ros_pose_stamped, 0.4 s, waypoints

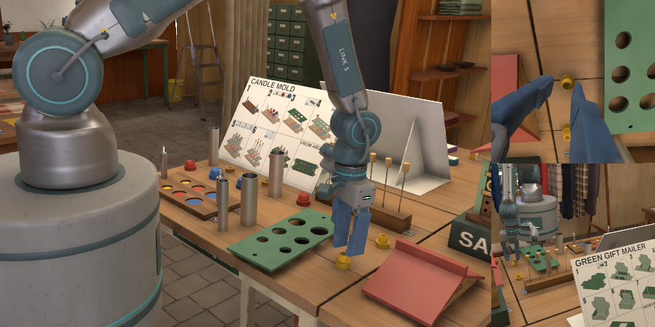R 542 -33 49, 0 0 -100, -8 100 1, 34. Base. Camera 60 -791 522, 31 89 -33, 95 -32 3
pose: {position: {x: 0.5421, y: -0.0326, z: 0.0490}, orientation: {x: 0.039, y: -0.999, z: -0.003, w: 0.002}}
gripper: {position: 0.0338}
base: {forward: 0.0000, left: 0.0000, turn_left: 0.000}

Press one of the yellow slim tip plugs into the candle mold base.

pose: {position: {x: 0.5417, y: -0.0338, z: 0.0271}, orientation: {x: 0.039, y: -0.999, z: -0.003, w: 0.002}}
base: {forward: 0.0000, left: 0.0001, turn_left: 0.000}
